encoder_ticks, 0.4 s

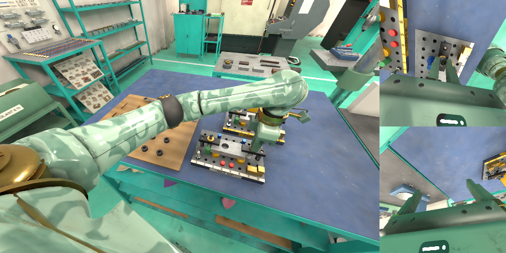R joints 133 63 -116 116 -121 82 -149, 533 -305 1059, 48 0 -87, 0 100 1, 110. L joints 81 8 -65 83 120 -138 -135, 511 10 948, 0 -1 -100, -97 -25 0, 16. Torso joints 285. Base. Camera 156 43 1323, 59 38 -71, 54 -84 0
3565,2764,728,3373,667,2984,353,110,2970,2136,1304,2990,3419,481,507,16,285,0,0,2048

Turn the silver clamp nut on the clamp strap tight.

3564,2764,728,3373,666,2983,354,110,2971,2138,1301,2990,3417,486,542,26,286,0,0,2048
